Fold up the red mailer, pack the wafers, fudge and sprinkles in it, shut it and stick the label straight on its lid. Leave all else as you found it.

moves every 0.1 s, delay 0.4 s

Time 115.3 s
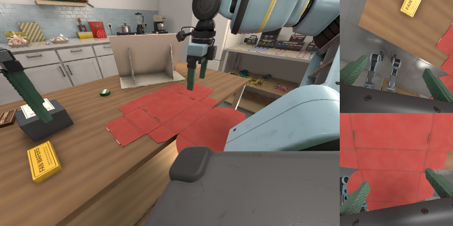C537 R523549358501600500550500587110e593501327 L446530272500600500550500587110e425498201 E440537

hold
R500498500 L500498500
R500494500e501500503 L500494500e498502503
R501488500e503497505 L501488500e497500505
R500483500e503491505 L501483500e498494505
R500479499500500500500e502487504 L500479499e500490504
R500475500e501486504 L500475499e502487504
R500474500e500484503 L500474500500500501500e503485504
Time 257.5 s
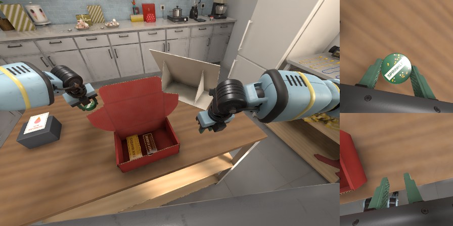C546 R535606326494597522595499530030e614543297 L396609367480592533575492566055e383538276 E493546

L513490454494469490500e486494480
R500500501 L517490454495476492500
L521491453497483494500
L526490454498487496500
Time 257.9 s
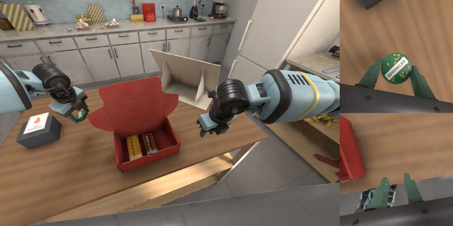C546 R535606321494598516593500537030e614543296 L399604344483597517533489594055e374534266 E493546

L532491456498488496500
L539494463497488496500e501493499
L546496473497489496500
L551499486498491497500
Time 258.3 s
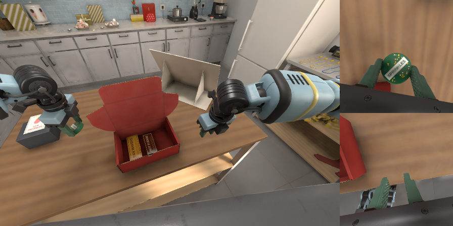C546 R535606322494598516593500537030e614543296 L407599321492600505490494599055e368532256 E493546

L554502496499494498500
L554503506499497498500e533492539
L552504513
L550506518500499499500
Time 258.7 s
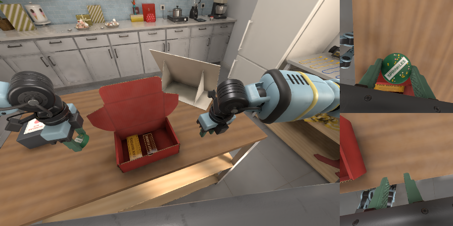C546 R535606322494598516593500537030e614543296 L424596306497600502472497596055e368530256 E493546

L550506520
L550506521501499499500
L549506521e546503528
L549506521500499499500e546503524
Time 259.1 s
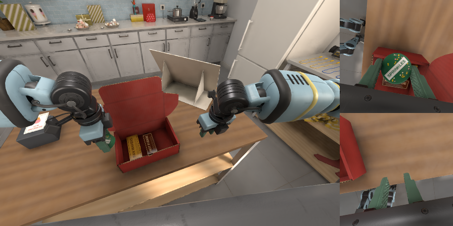C546 R535606322494598516593500537030e614543296 L447597307499600500467500594055e381527272 E493546

L549506521500499499500e548505521
L549506521
L546505519501499500500
L528504512
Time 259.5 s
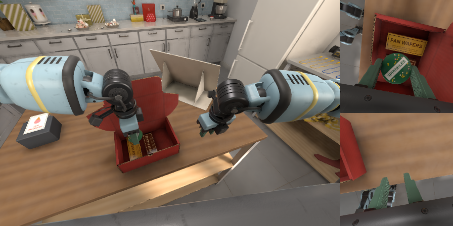C546 R535606322494598516593500537030e614543296 L469600316499600500465500594055e400528286 E493546

L509501504
L499499501500500499500
hold
hold
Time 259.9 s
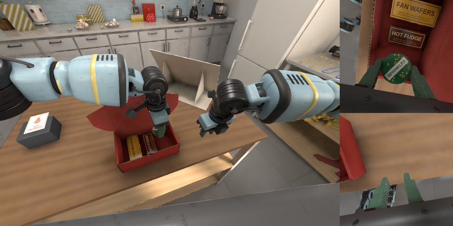C546 R535606322494598516593500537030e614543296 L490603325499600499464500593055e422531295 E493546

L500519500
L500538500
L499546500
L500542500
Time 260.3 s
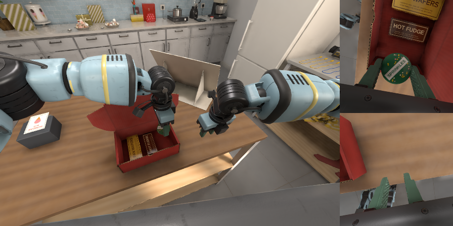C546 R535606322494598516593500537030e614543296 L492603327500600499463501593055e424532295 E493546

L500535499
L500525500
L499520500
L500517500501500500510
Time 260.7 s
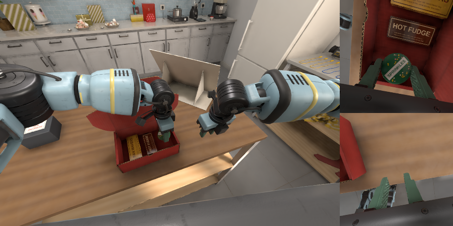C546 R535606322494598516593500537030e614543296 L492616327500600499463501593055e425540296 E493546

L500510500
L500504500500500500500
L500500500
hold
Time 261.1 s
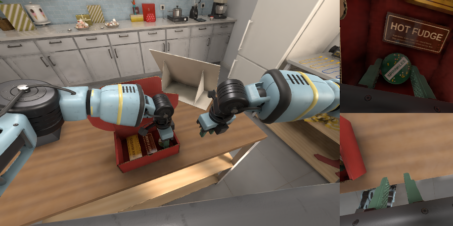C546 R535606322494598516593500537030e614543296 L492628327500600499463501593055e427547297 E493546

hold
hold
hold
hold
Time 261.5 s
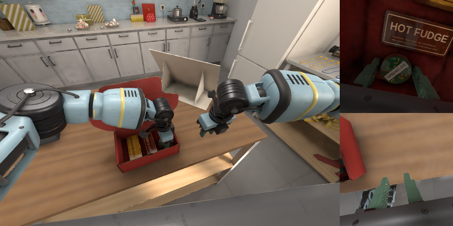C546 R535606322494598516593500537030e614543296 L492632327500600500463500593065e427549297 E493546

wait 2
L500478500
R500500501499502501500 L500457500e494472499
R497496509492511504500 L500448500e494467498
R493494518484521507500 L497453498e491472496
R491492522481526508500 L486463495501500496500
R490492522481526508500 L473475490503500492500
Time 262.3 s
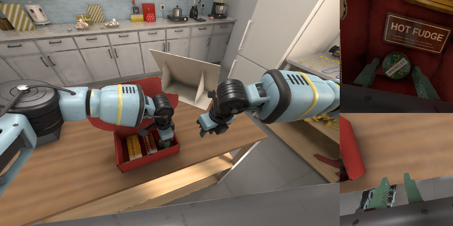C546 R535606322493599516593500536030e614543296 L492625327500600500463500593065e426547297 E493546

R490492520481526508500 L463486485504500489500
R490490520482526509497e490503507 L459492483504500488500
R490490522482526509500e489503507 L457495482504500487500
R490490525481526509494e487505508 L457495482504500487503
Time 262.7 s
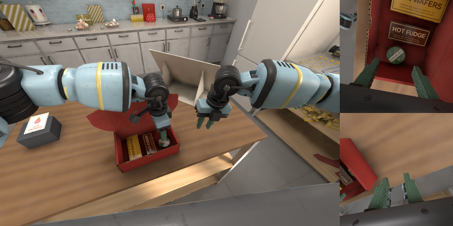C546 R532604329486599496599514504030e610543298 L488607325504600502463500593065e420534295 E493546

R489489528481526509500 L457495482504500487500
R489489530481526508494 L457496482504500487500
R489487529482526508500 L457495483505500487500e452511442
R489489527482526508495 L459497483505500488500
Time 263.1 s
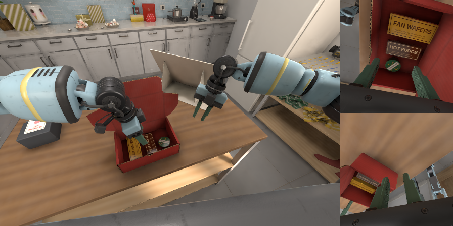C546 R528600339469592477589521460022e606545302 L470603317523597509463500593065e393534283 E493546

R489490526482526509500 L470507487504500489500
R488493526483525508489 L483519492503500491503
R481496529489516505500 L496526498501500495500
R471500528495507503500 L505527502500500498500
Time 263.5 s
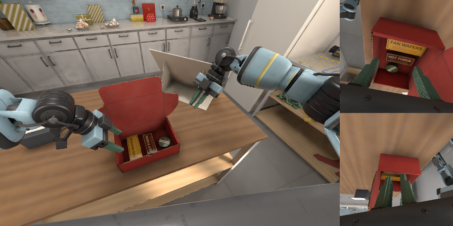C546 R523594351447579469563513424011e599548305 L451601309541590516464500593068e369539260 E493546

R466503513 L505524503
R468504497 L502519501
R481501494 L500511499
hold
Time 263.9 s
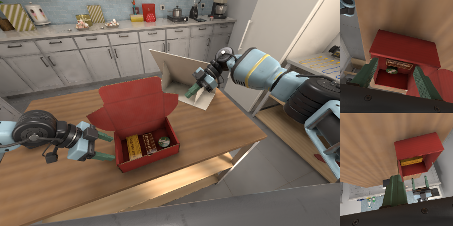C546 R515591363431567472537499407000e590551309 L446609307551584520464500593071e361545246 E493546

R500501501 L500511498
hold
hold
hold
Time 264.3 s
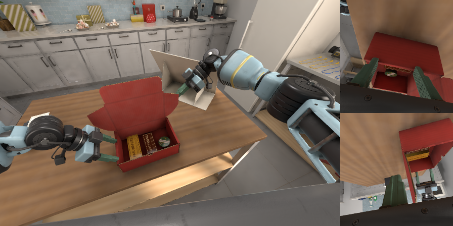C546 R504593364431567472536499407000e580553312 L447613308552583521464500593070e362548248 E493546

hold
R499499502
R499498502
hold
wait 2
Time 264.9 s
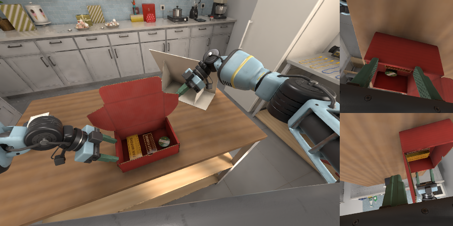C546 R505593364431567472536499407000e580553312 L447613308552583521464500593070e362548248 E493546

R502502489500500500515
R504504478500500500538
R504504478
R500503484499500499540
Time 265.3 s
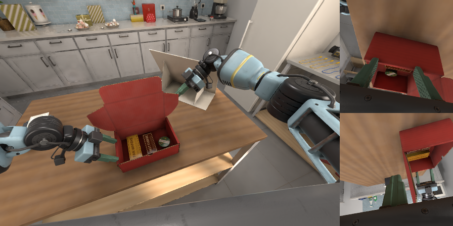C546 R504593364431567472536499407000e580553312 L447613308552583521464500593070e362548248 E493546

R497502488499499499531e508497498
R494500489500499500531e506496498
R491500490
R488499490499500500505
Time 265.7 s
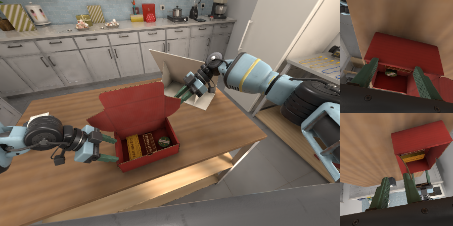C546 R506594356431567473536499407034e589553309 L446613308552583521464500593070e361548248 E493546

R482501490499500500500
R476500491500500500490
R473500493
R473501495500500500472
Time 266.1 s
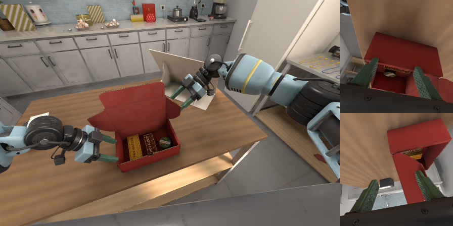C546 R503594351431567472537499407075e592552308 L447613308552583520464501593070e362548248 E493546

R475500497
R478500498500501501472
R483500500
R488501502500500500475
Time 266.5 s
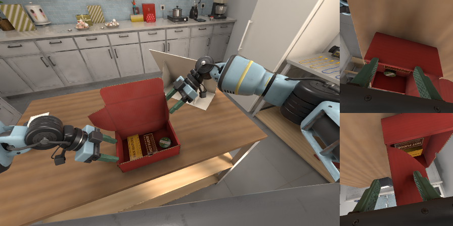C546 R493594347432567472537499407059e588553310 L447613308552583520464501593070e362548248 E493546

R493500503
R497500502500501500495
hold
R497501502
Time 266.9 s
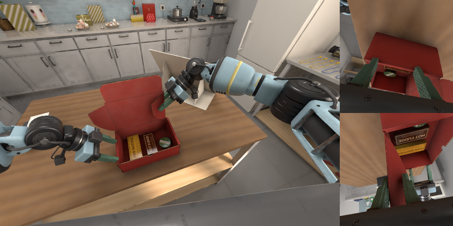C546 R485594346431567472537499407017e582553311 L447613308552583520464501593070e362548248 E493546

hold
R496500501
R497501501
R498501501
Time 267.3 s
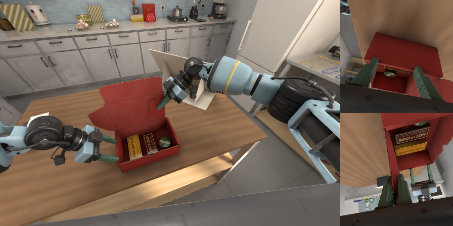C546 R484594346432567471537498407007e580553312 L447613308552583520463501593070e362548248 E493546

R499501501500501501500
R499501501500501501520
R501500501
R504499501500501500531
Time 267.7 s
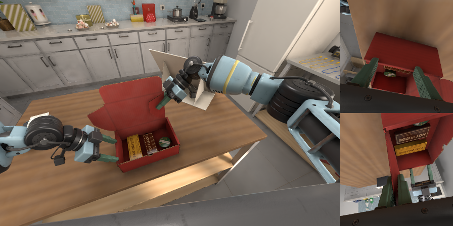C546 R484594347432567471538498407007e579553312 L446613308552583520463501593070e362548248 E493546

R508499501
R509498501500500500517
R511495502
R514491503500500500517
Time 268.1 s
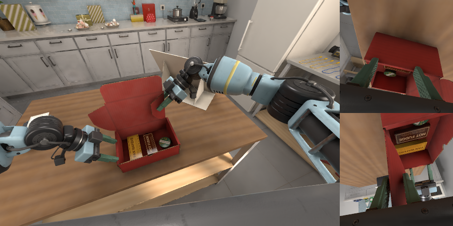C546 R485594346431567471537499407033e580553312 L447613308552583520463501593070e362548248 E493546

R525481507e517488496
R532474509e520485495
R523482507e513490496 Le502499504
R508495503
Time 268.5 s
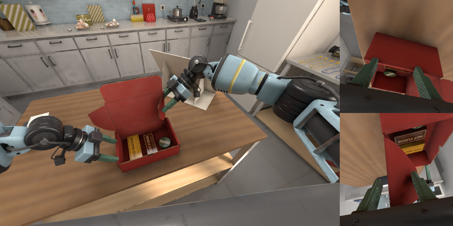C546 R489592347431567472537499407064e583552311 L447613308552583520463501593070e362548248 E493546

hold
hold
hold
hold
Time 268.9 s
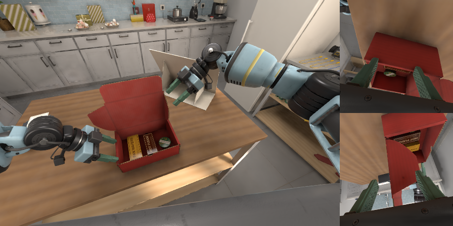C546 R499584350431567472537499407074e590548309 L447613308552583520463501593070e362548248 E493546

hold
R499501501
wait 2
R500501500
hold
R508506496501500499500 L493501497501501500481
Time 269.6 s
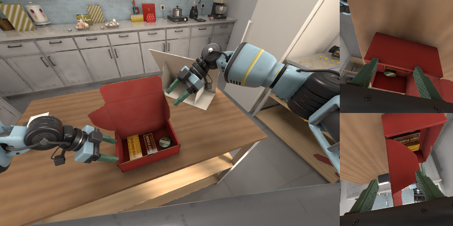C546 R499584350432567472537499407074e590547309 L447613308552583520463501593070e362547248 E493546

R522514486502500496500 L481484495502501496500
R530520477503500494496 L472467499504500493464
R529522472504500492500 L466463504504500492500
R519528470504500490500 L464469513503500492481
R503531471505500487500 L464475523502500492500
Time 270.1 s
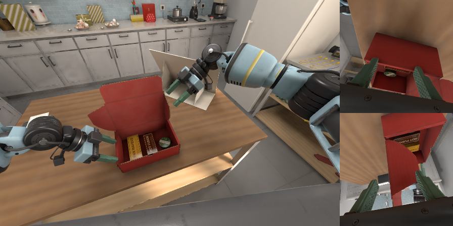C546 R499584349432567472537499407074e592548308 L446613307553583520463501593070e361548246 E493546

R490535474504500488500 L464479528501500493488
R482536480502500493500e488503507 L464481530502500493500
R483534487e487508507 L474486534502500494489
R489528494 L489495539
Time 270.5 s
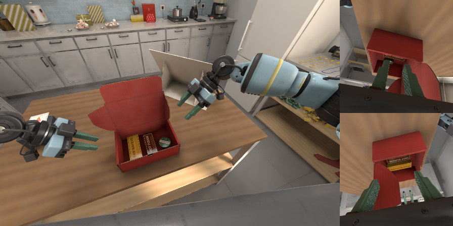C546 R512595337440577477537500407070e605548303 L431599309562575524464500593023e356546231 E493546

R495523498 L506501536e511497535
R499520500 L522504524
R500515500 L523503512
L511504504
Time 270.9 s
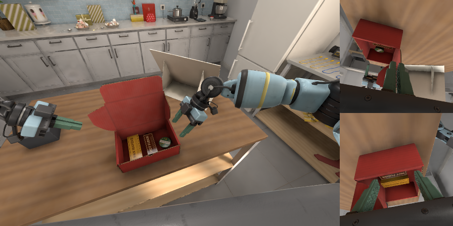C546 R506609328449584480537500407070e602549304 L417590322570567526464501593000e357546234 E493546

L502502502
R501515500
hold
hold
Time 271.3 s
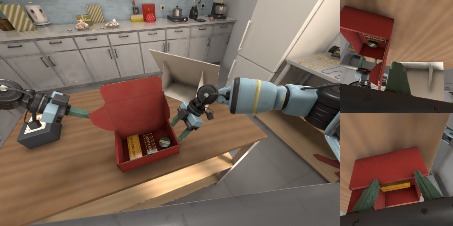C546 R504615328448583480537501407069e600552305 L423591333570567526464501593000e361546246 E493546

hold
L499500504
hold
hold
hold
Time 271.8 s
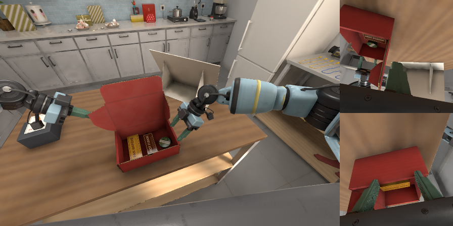C546 R504615328447583480537500407069e600552305 L424591333570567526464501593000e361546247 E493546

R501513500 L507503491499501500517
R501512500 L513506482498502499540
L512505484
L510502490499500500540
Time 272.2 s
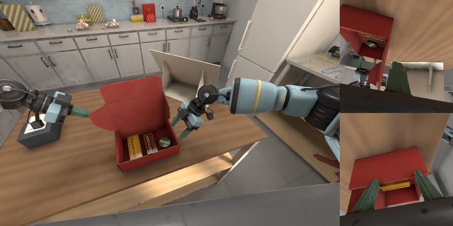C546 R504615328447582479537500407069e600552305 L423591334570567526464501593000e361546247 E493546

L510500495499500500533
L511500497500500500532
L514500499
L517500501500500499504
